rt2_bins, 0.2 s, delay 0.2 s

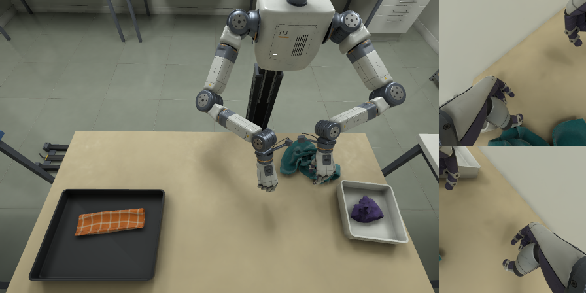R 624 -95 112, -6 -2 -100, 96 26 -6, 23, tips 15 20 124, 15 73 126, 6 43 75, -10 40 66, -22 39 59. L 587 114 113, 1 0 -100, -100 -8 -1, 27, tips 15 -18 125, 15 -76 126, 7 -43 74, -10 -40 66, -21 -39 59. Base. Camera 1004 -307 992, -54 1 -84, -1 100 2

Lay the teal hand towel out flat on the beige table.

0 117 139 125 129 125 155 198 128 128 128 128 128 128 128 128 128 128 128 128 128 128 128 103 132 125 129 126 139 191 128 128 128 128 129 128 128 128 128 128 128 128 128 128 128 128 128 128
